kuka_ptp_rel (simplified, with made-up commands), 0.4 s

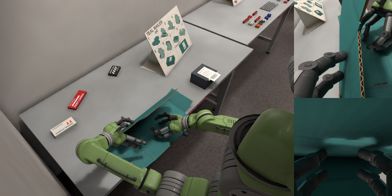R joints -25 -43 51 82 9 -36 -81, 500 -3 30, 78 36 -52, -42 91 0, 46, tips 19 -31 147, 18 30 146, -18 31 147, -18 -32 147. L joints 20 1 42 62 111 -130 25, 546 131 137, 18 -86 -47, -89 6 -46, 88, tips 19 103 129, 18 -1 145, -18 -5 147, -18 104 128. Torso joints 757. Base. Camera 103 462 893, 48 -48 -73, -73 -68 -2

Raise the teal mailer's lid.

R: PTP_REL {A1 0.02, A2 0.01, A3 0.00, A4 -0.01, A5 0.05, A6 0.00, A7 -0.05}
R: GRIP(48.8)
R: SET_index({index_x 0.0, index_y 1.0, index_z 0.5})
L: PTP_REL {A1 0.91, A2 -3.78, A3 -0.58, A4 3.97, A5 0.64, A6 -1.43, A7 -8.29}
L: GRIP(100.7)
L: SET_index({index_x 0.0, index_y -10.4, index_z 1.2})
L: SET_middle({middle_x 0.0, middle_y -3.6, middle_z -0.5})
